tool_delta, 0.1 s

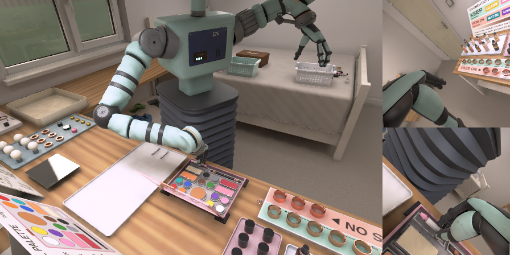R 15 608 697, 0 100 0, 56 0 83, 4, tips 12 28 106, 21 44 106, 6 45 106. L 388 232 763, 0 100 0, -52 0 85, 81, tips 13 10 103, 18 -89 104, 3 -90 105. Base. Camera 642, -2 53 84, 100 4 0

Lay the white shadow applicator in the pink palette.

R500500505500500500496t500508499i498497499m499496499 B500500500
